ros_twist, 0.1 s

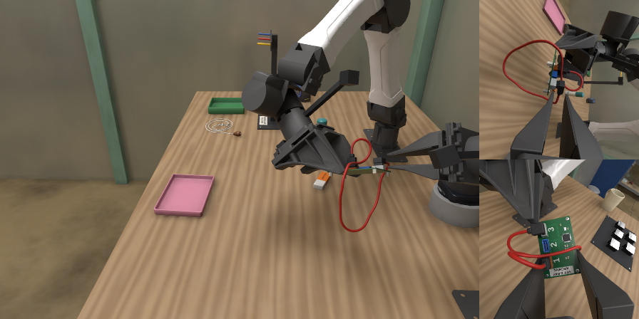R 249 103 157, -38 79 -48, 66 59 46, 49. L 183 119 181, 62 -62 -48, -1 -61 79, 16. Camera 379 618 455, 7 -87 -48, -100 -7 -2

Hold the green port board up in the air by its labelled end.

right_twist: {linear: {x: 0.000, y: 0.000, z: 0.000}, angular: {x: 0.00, y: 0.00, z: 0.00}}
right_gripper: {position: 0.039}
left_twist: {linear: {x: 0.003, y: 0.056, z: -0.015}, angular: {x: 0.16, y: -0.02, z: -0.03}}
left_gripper: {position: 0.030}
